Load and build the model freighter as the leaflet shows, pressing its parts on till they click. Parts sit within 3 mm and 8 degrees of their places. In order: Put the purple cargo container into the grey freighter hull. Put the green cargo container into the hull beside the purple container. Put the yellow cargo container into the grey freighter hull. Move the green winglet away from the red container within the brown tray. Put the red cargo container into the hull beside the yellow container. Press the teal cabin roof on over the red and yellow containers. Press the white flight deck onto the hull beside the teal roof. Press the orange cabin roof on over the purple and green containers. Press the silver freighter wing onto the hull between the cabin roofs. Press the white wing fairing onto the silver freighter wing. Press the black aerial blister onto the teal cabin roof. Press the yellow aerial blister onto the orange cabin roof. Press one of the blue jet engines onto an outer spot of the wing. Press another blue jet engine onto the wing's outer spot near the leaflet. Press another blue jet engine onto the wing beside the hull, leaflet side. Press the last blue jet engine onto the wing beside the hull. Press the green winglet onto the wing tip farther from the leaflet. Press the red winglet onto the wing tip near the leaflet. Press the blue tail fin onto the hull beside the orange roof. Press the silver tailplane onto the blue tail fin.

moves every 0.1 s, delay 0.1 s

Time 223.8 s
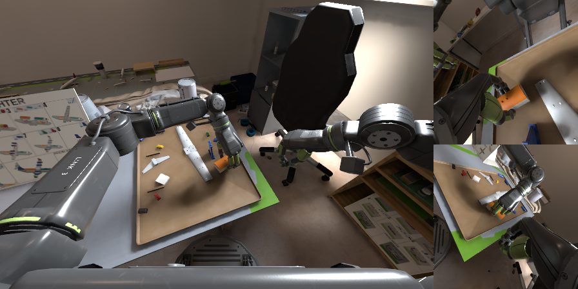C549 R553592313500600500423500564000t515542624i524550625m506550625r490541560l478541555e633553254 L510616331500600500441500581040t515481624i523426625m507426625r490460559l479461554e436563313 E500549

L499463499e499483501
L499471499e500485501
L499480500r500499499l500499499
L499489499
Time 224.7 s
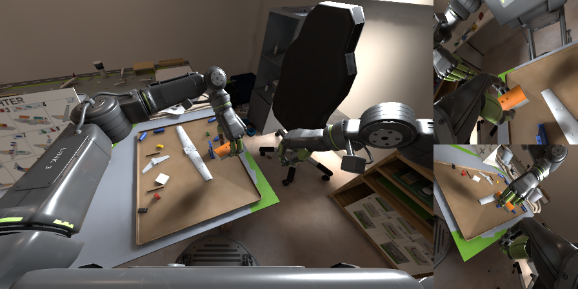C549 R553592313500600500423500564000t515542624i524550625m506550625r490541560l478541555e633553254 L510599331500600500441500581040t515481624i523426625m507426625r490458556l478458551e436553314 E500549

L481499496500501499500
L468499494500502499500
L458499492500502500500e466500493
L450499491500503501500e459497488
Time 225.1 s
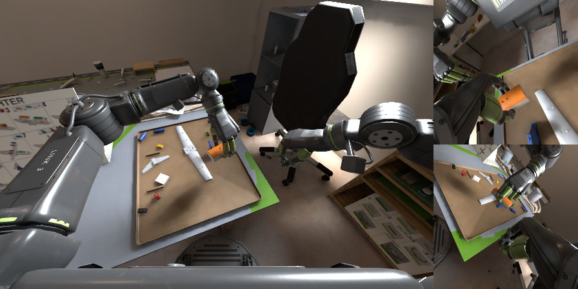C549 R553592313500600500423500564000t515542624i524550625m506550625r490541560l478541555e632553254 L502599330500600500442500582040t515481624i523426625m507426625r490458556l478458551e428554312 E500549

L446499490500504500500e456498484
L444499489499504500500
L443499489499503501500
L443499489499503500500
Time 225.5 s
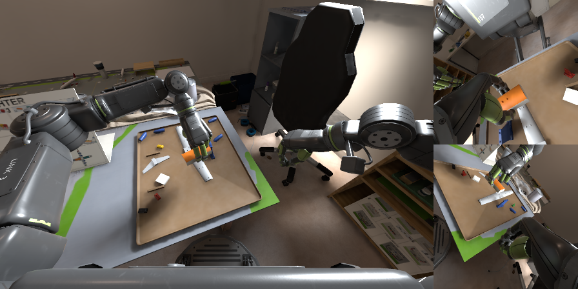C549 R553592313500600500423500564000t515542624i524550625m506550625r490541560l478541555e633553254 L480599326500600500446500584040t515481624i523426625m507426625r490458556l478458551e409554305 E500549

L443499489499504500500t502479495r500499500e464498475
L443499490500504501500e466496473
L444499490500503501500e469498472
L450500490499503501500e473499473
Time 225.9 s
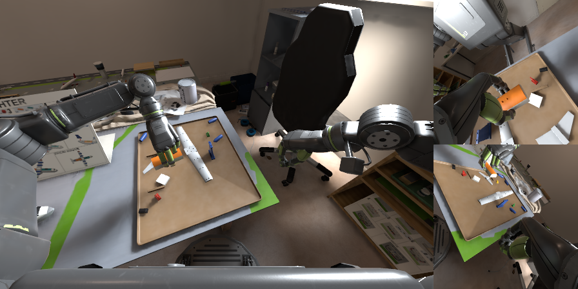C549 R554593313500600500423500564000t515542624i524550625m506550625r490541560l478541555e633553254 L455600321500600500451500587040t515481624i523426625m507426625r490457556l478458551e393555294 E500549

L457498492500503500500
L468499494
L479499496500501501500
L490499498
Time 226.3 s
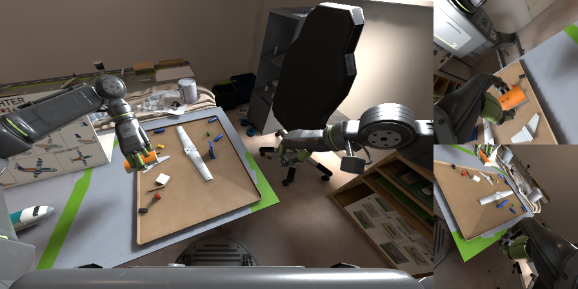C549 R554592313500600500423500564000t515542624i524550625m506550625r490541560l478541555e633553254 L436599318500600500454500589040t515481624i523426625m507426625r490457556l478458550e383554284 E500549

hold
hold
hold
hold
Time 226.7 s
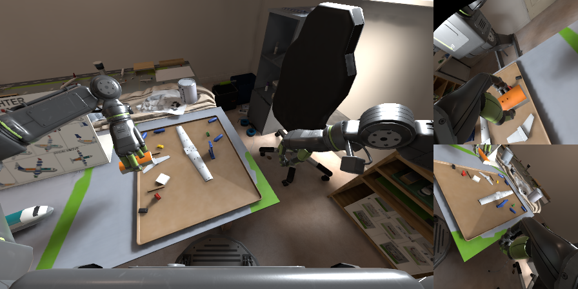C549 R554592313500600500423500564000t515542624i524550625m506550625r490541560l478541555e633553254 L433599317499600500455500589040t515481624i523426625m507426625r490457556l478458550e382554282 E500549

hold
hold
L501499500
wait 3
B499502500
